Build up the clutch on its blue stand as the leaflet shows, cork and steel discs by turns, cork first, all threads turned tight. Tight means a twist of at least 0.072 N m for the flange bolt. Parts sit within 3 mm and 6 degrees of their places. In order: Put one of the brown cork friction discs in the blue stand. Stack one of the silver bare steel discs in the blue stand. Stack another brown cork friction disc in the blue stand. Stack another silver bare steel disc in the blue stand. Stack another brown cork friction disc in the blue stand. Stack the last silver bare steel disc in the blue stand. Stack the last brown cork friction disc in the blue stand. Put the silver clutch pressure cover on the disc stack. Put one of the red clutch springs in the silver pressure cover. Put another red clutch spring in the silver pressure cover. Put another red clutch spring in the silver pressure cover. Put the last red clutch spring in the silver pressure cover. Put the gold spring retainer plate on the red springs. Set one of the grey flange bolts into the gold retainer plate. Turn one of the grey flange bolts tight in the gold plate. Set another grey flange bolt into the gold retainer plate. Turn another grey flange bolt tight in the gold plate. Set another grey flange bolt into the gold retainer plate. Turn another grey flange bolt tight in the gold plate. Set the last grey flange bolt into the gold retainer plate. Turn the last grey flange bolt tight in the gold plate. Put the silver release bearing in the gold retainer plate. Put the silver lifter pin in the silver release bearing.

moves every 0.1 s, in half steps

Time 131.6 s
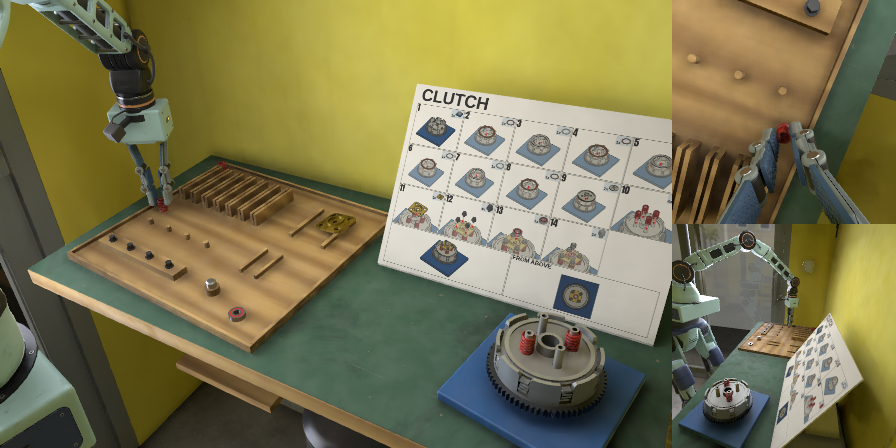C533 R408640504499600500400499501016e403522431

hold
hold
R500500500500500500494
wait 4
R500490500
R500478500
R502460499
R508448494
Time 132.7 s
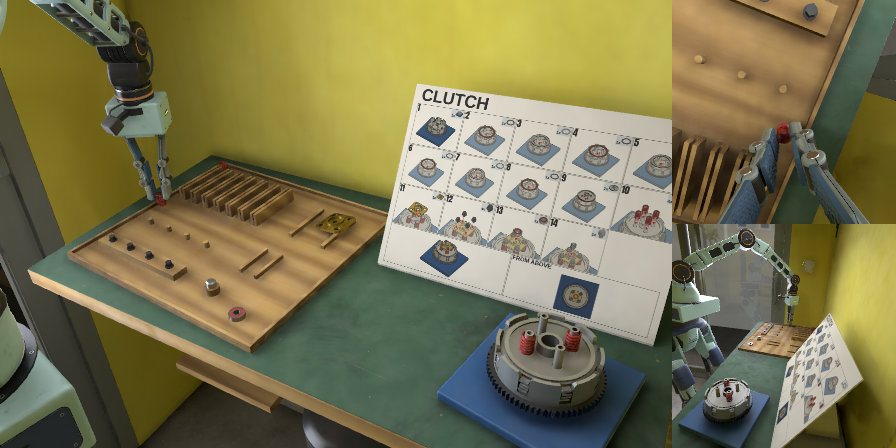C533 R408636504499600500400499501016e403519430

R522442483498506499500
R538446471498512499500
R558458457500516500500
R574470445500518500500
R582480439498520501500
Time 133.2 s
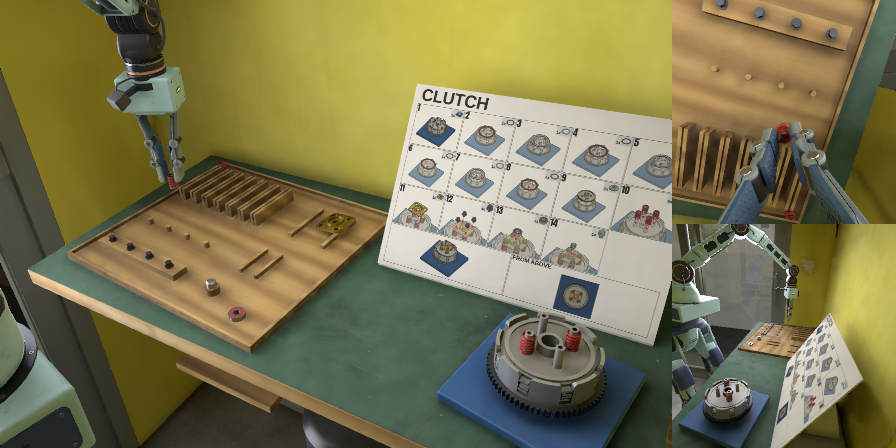C533 R420623495500600501401500512016e408506421

R585482435498522501500
R586482433498524499500
R588482434498524499500
R583484437498522499500
R585484437500522500500
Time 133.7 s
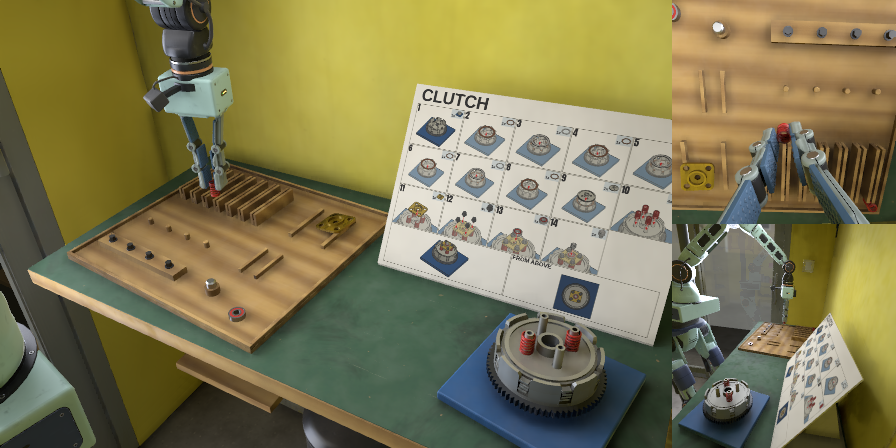C533 R444618477499600500406499533016e418496411

R586482433500522500500e524478469
R589482432498522499500
R585482435498522499500
R585482435498524499500
R585484435498524499500
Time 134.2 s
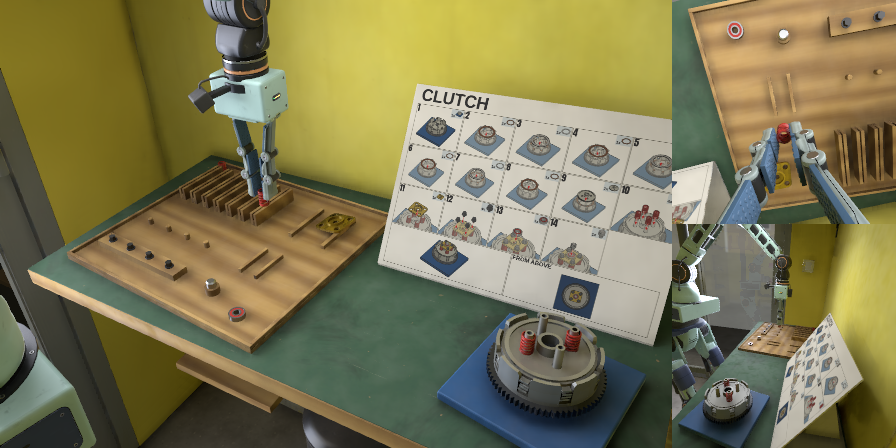C533 R468613459499600500415499553016e425491403

R585484435498522499500
R585484435500522500500
R588486434501522498500
R588490434501522498500
R588492434498524499500
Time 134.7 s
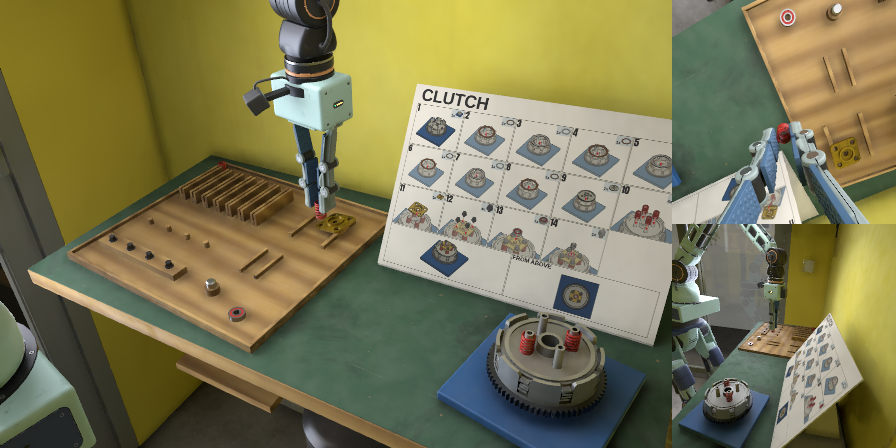C533 R492609442500600501428499569016e434490397

R588496434498524499500
R587498436500522500500
R586498433500522500500e541516495
R589498432501522498500
R585500435501522498500
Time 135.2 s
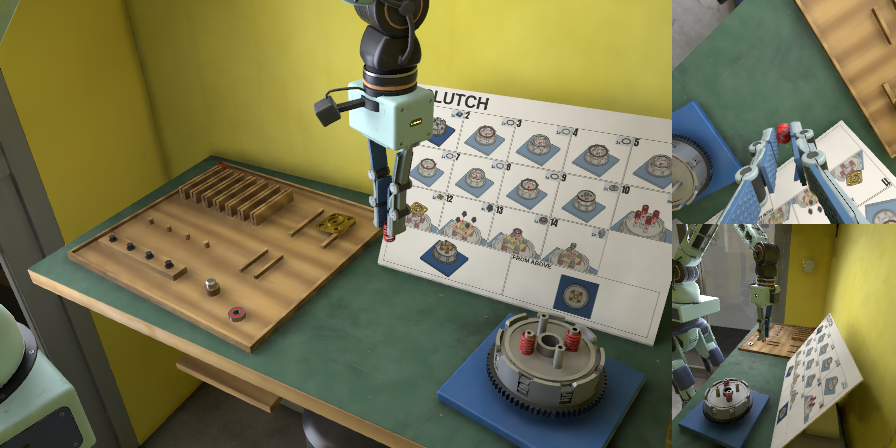C533 R514608425499600500443499582016e446494394

R588498434499524498500
R588498434499524498500
R587498436500522500500
R588498434500522500500
R586500433501522498500
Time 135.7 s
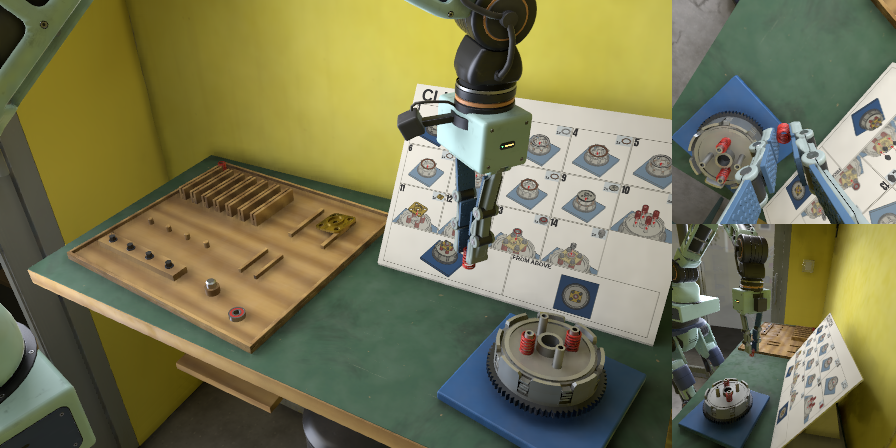C533 R540608406499600500464500593016e462503391

R578506439501520498500
R569514447501516498500
R553522461501512498500
R537524473499508498500
R519520485
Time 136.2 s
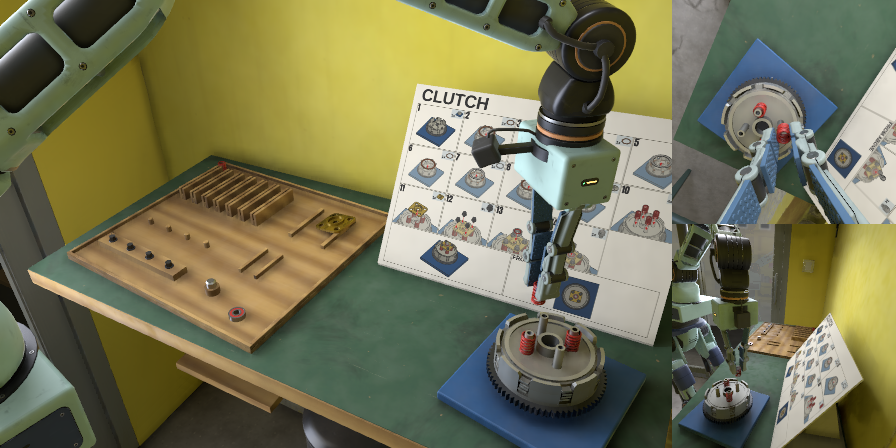C533 R557612393499600500478500597016e475514385

R508516494
R502508499
hold
hold
R500500500
R502502501
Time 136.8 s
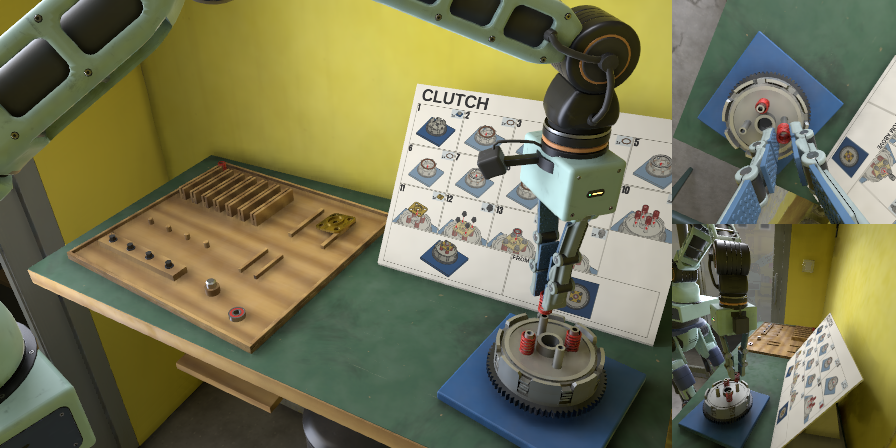C533 R558614392500600500478500598016e476515385

R502506501502500501500
R500506500
hold
hold
R500500500
R500502500
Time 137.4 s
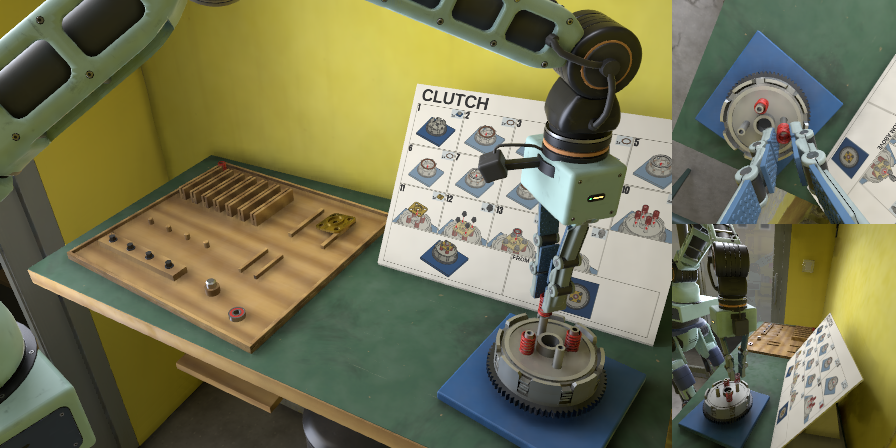C533 R559615392500600501478499598016e476515385

R500504500
R500508500
R500510500
R500510500
R498510499
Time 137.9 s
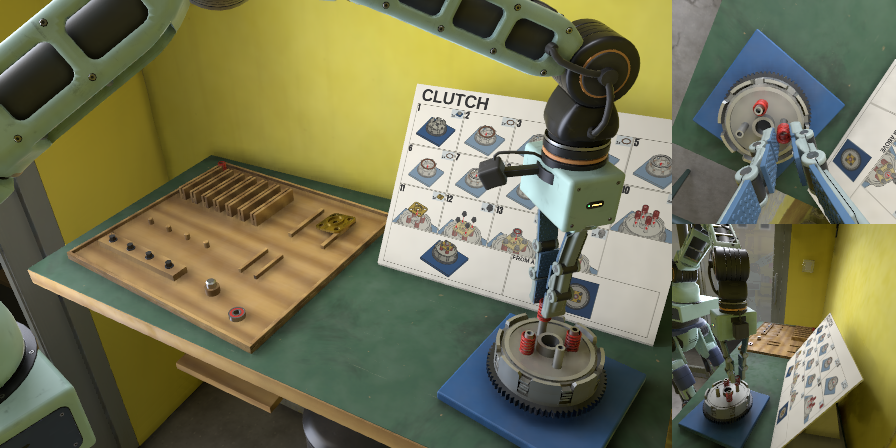C533 R559617392500600501478499598016e477516385

R498512499
R500512500
R502512501
R500510500
R500510500
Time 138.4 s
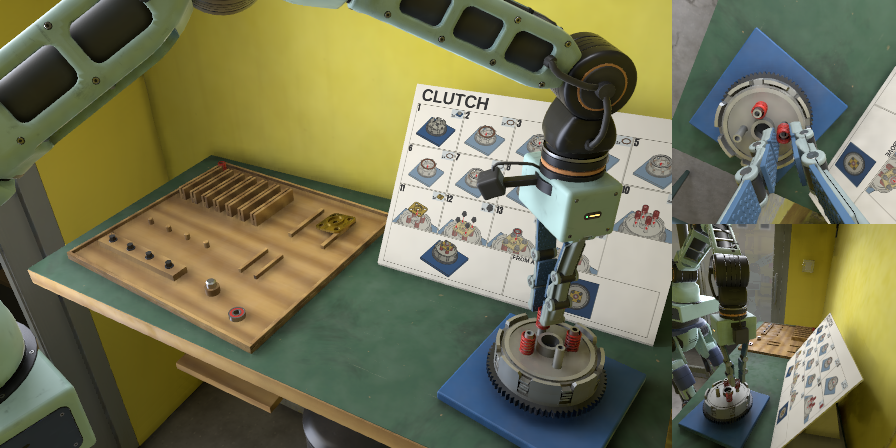C533 R558620392500600501478499598016e477517385

R500512500
R500512500
R500510500
R500510500
R500510500e502508509
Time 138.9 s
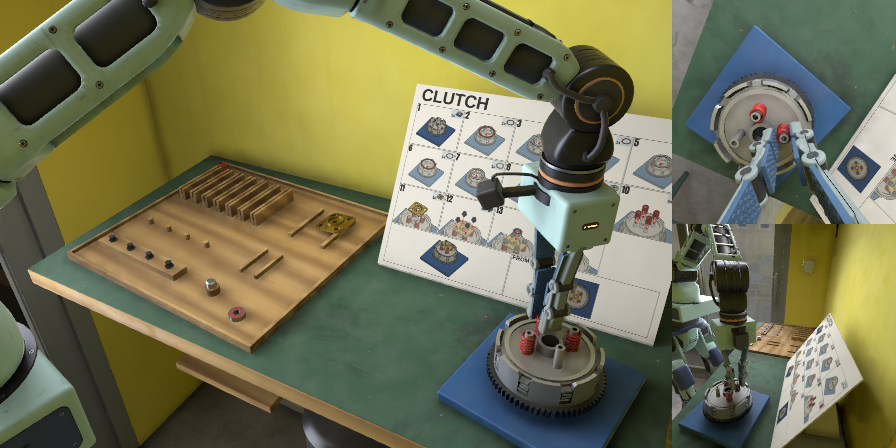C533 R559624392500600501478499598016e478519386

R500506500
hold
hold
R500504500500500500510
R500504500500500500509
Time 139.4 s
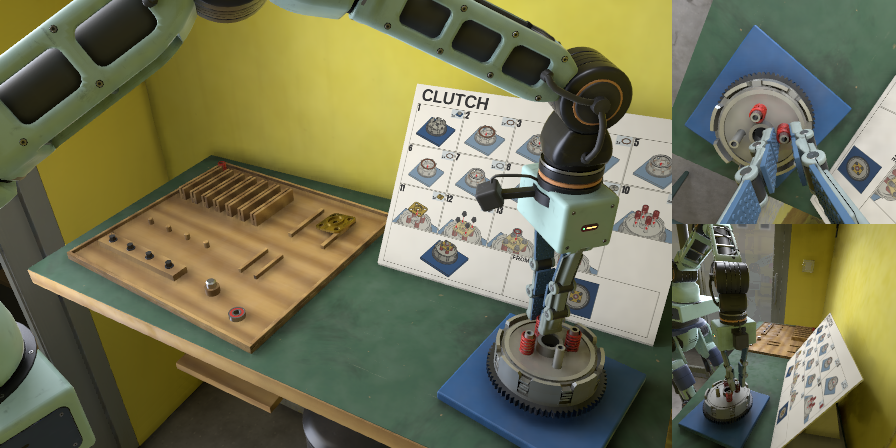C533 R558624392500600501478499598018e478519387

hold
hold
R500498500
hold
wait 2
R500494500
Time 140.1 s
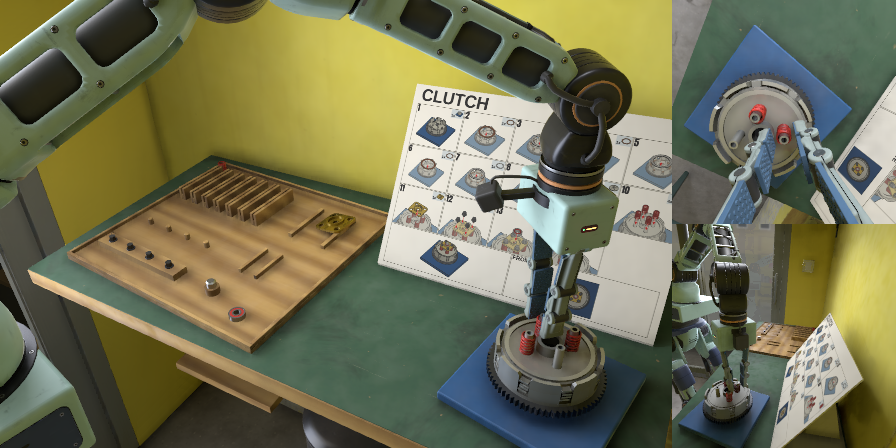C533 R558624392500600501478499598025e478519387

R499484502
R496474505
R490468512500498500506
R476470526500494500500
R462478545501490498500
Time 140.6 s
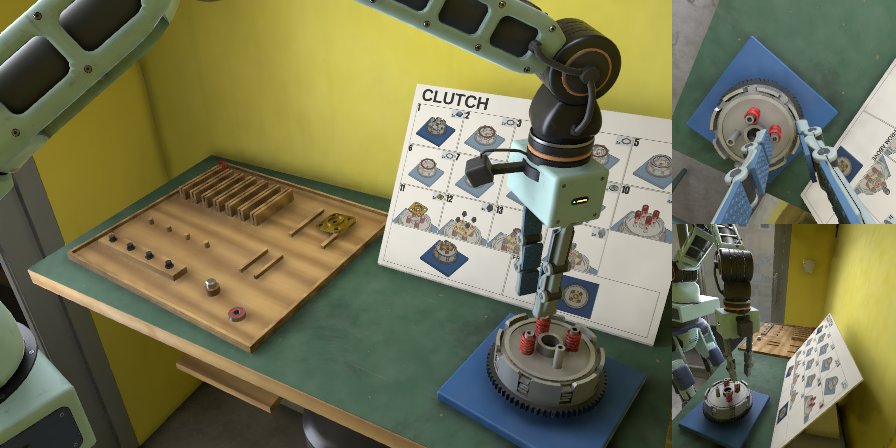C533 R555617396500600501475499597031e474515388

R446488563502486499500
R436498577503484497500
R430504582503482497500
R428506583502482499500
R430506584502482499500
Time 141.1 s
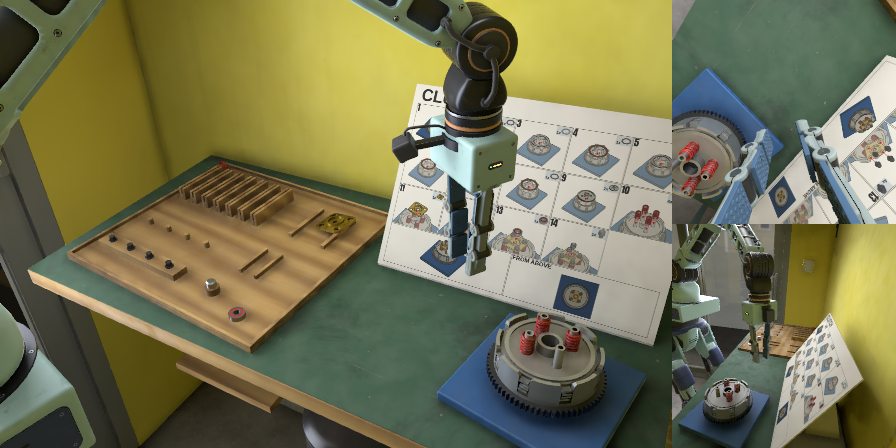C533 R536617417503600504460498591031e461505394

R430508584503482497500
R430506584503482497500
R430506582503482497500
R428506581504482499500e457490527
R428506583504482499500e459494528
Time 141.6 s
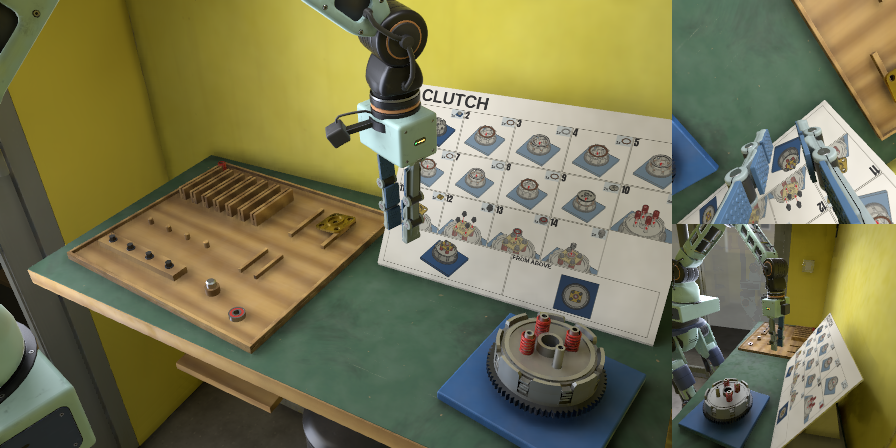C533 R517619440505600508444496583031e449500401

R429506586503482497500
R430506584503484497500
R430506584503482497500
R427506585503482497500
R430506584505482497500
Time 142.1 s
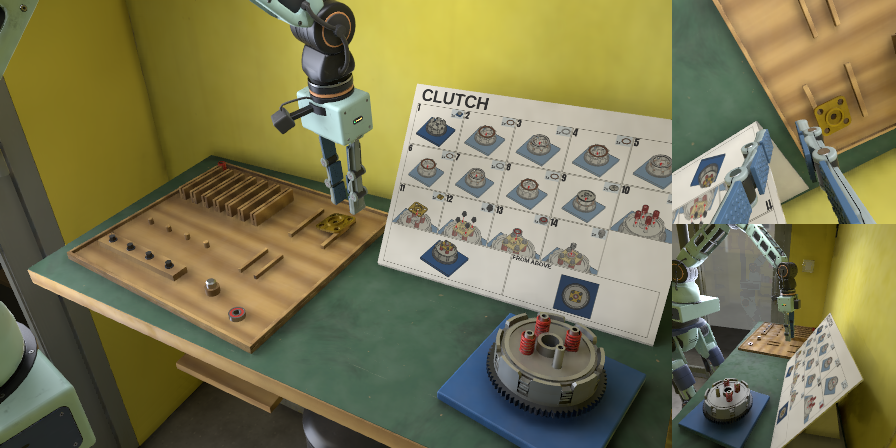C533 R497620463507599511431496572031e439500408

R428506583505482497500
R430506582503482497500
R427508585503482497500
R430508584505482497500
R430506582505482497500
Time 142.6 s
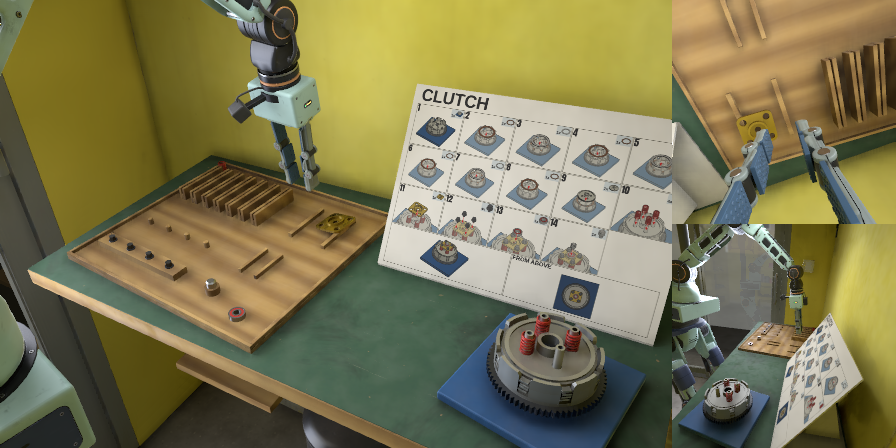C533 R477622486507598516420497559031e430504415

R430506582503482497500
R428506583503482497500
R427506585505482497500e465532534
R430506584505482497500
R428506583505482497500
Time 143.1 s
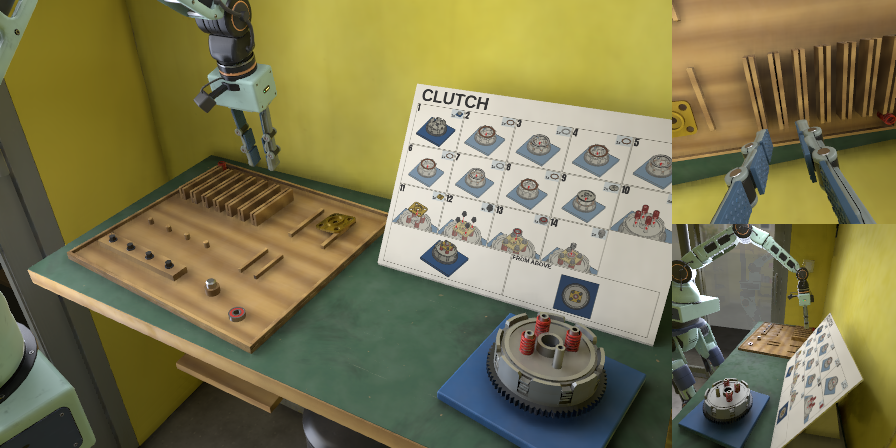C533 R457624509507598520411498545031e421512424

R428506583505482497500
R430506584505482497500
R430508584503482497500
R433514579503484497500
R440520570505488497500
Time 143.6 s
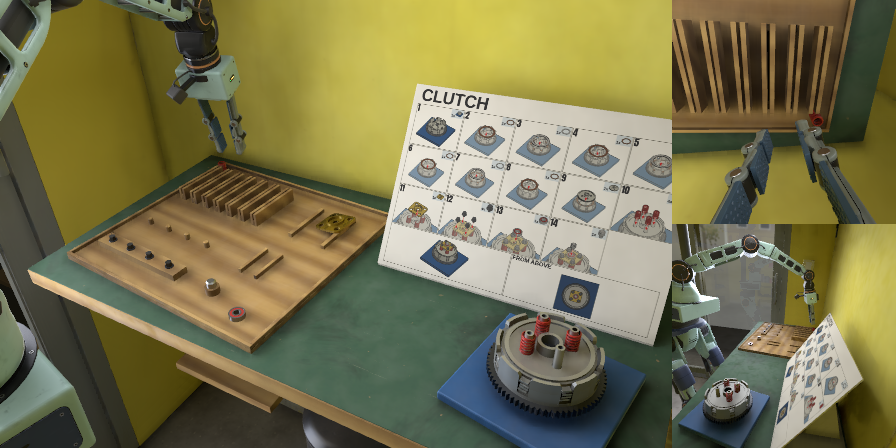C533 R438627531507597523405499530031e414527434

R450526556504490499500
R465530540502492499500
R480528525
R490522514
hold
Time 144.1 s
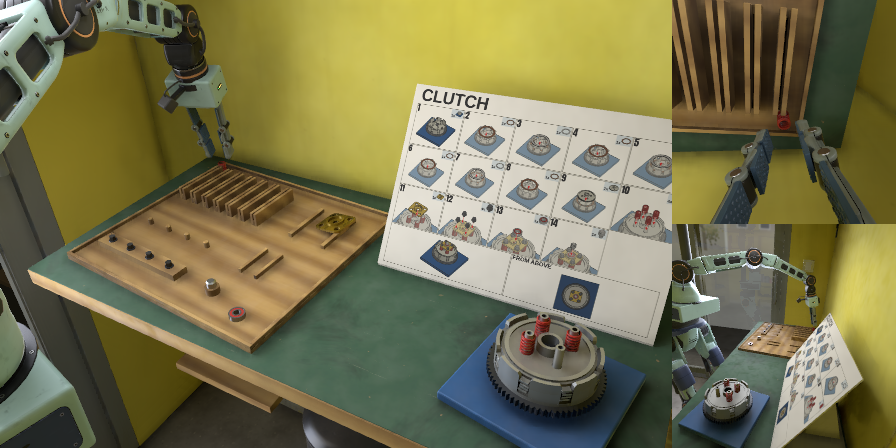C533 R431633539507597524403500526031e412542439

hold
R500500500
hold
hold
hold
R500504500
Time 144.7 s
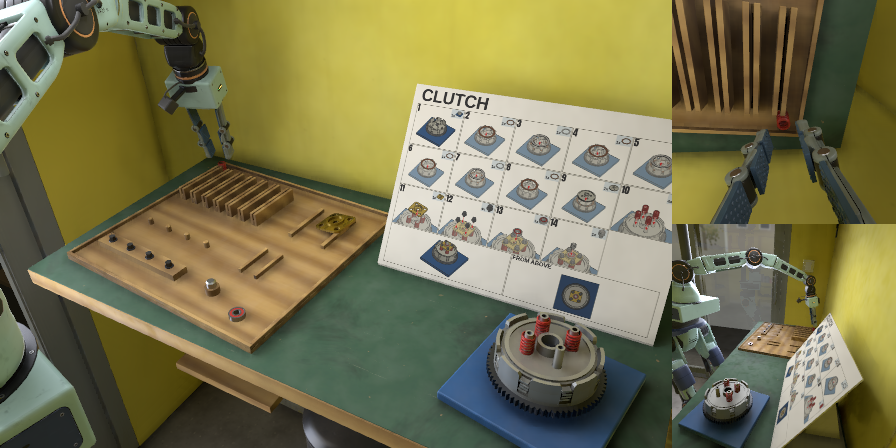C533 R431634539506597525403500526031e412541439

R500510500
R500516500
R498520499
R498520499
R500518500
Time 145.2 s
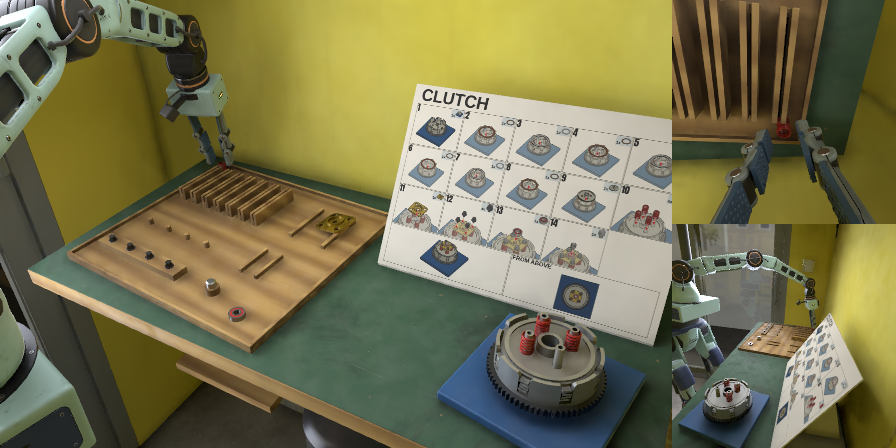C533 R431638539506597525403500526031e412544439

R500512500
R500508500
hold
hold
R500500500500500500480
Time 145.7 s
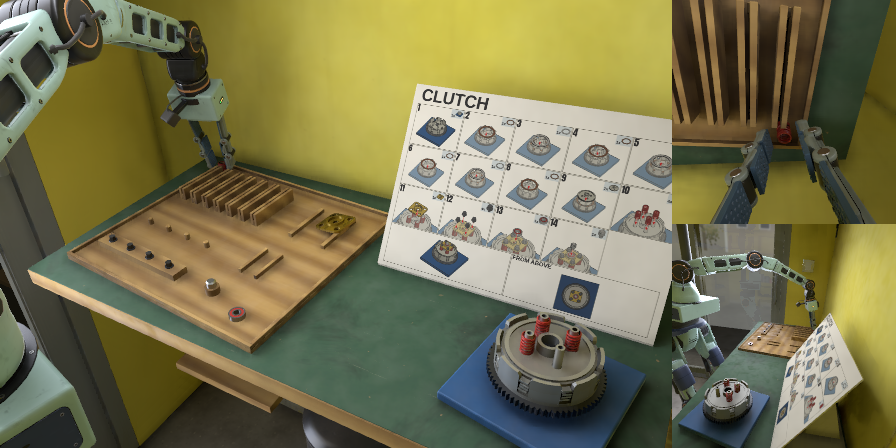C533 R431640539506597525403500526031e412545439

hold
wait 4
R500500500500500500494
hold
hold
R500490500
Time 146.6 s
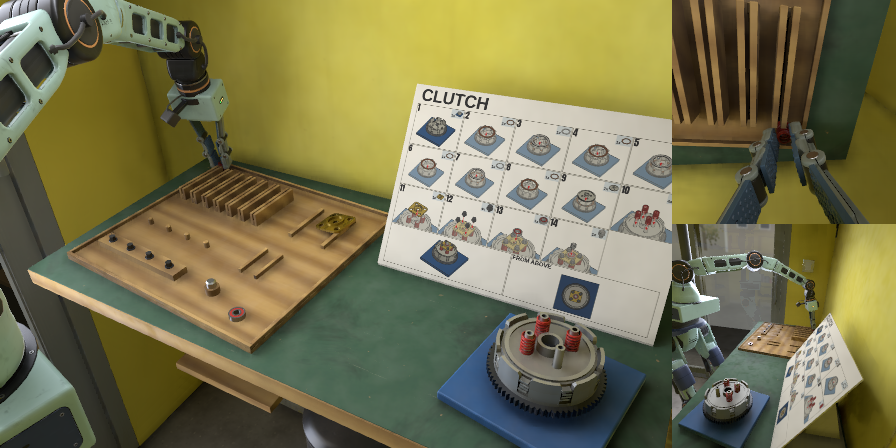C533 R431640539506597525403500526016e412545439

R499480498
R495462490
R491450481
R497444466500504500500
R510448451500508500500
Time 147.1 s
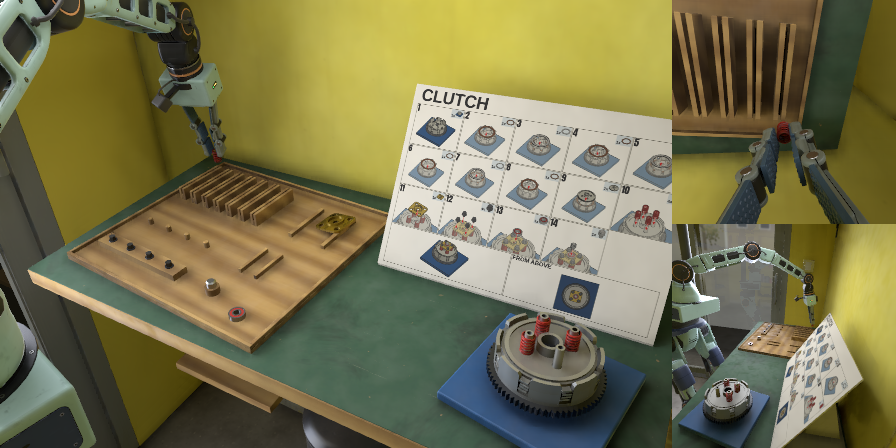C533 R430629535507596525404500527016e410532436

R529458438499510502500
R546470428498514501500e500428465
R558480423498516501500
R563482420498518499500
R568484418498520499500
